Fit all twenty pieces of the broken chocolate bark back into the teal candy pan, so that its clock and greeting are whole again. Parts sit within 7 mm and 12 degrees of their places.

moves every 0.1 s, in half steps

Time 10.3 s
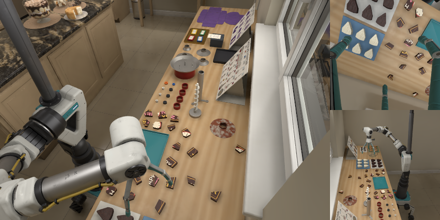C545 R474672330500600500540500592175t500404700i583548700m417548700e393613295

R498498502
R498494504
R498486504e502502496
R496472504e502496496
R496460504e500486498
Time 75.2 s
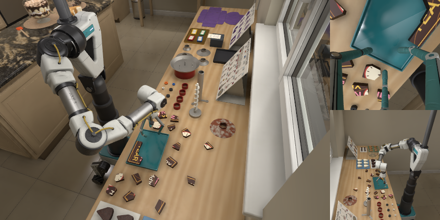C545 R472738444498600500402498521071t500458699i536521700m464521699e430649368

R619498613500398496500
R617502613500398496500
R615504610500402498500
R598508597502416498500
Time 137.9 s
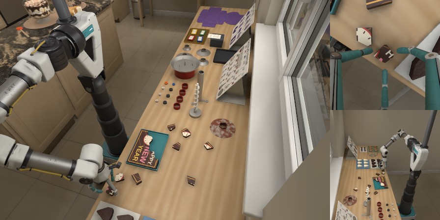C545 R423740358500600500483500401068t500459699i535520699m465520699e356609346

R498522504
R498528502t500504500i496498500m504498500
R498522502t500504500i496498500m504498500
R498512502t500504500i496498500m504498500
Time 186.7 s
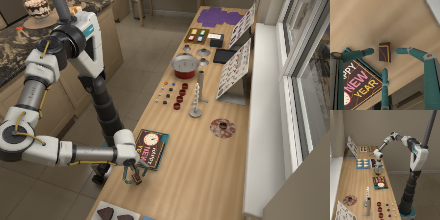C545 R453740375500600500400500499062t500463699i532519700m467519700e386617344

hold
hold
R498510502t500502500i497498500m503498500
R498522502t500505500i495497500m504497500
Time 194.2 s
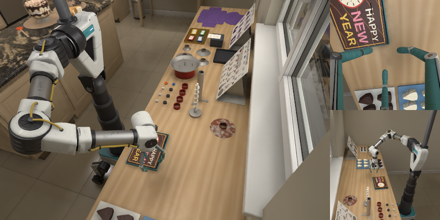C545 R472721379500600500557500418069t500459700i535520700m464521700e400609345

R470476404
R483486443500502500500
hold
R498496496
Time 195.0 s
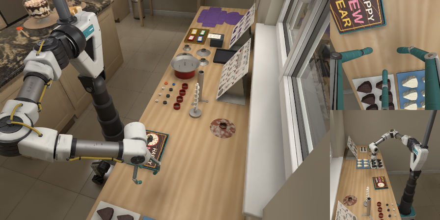C545 R468718366500600500555500417069t500459700i535520700m464521700e390608343

hold
hold
hold
hold
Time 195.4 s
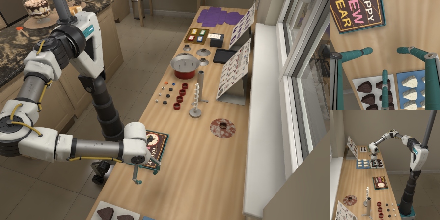C545 R468718366500600500555500417069t500459700i535520700m464521700e390608343

done
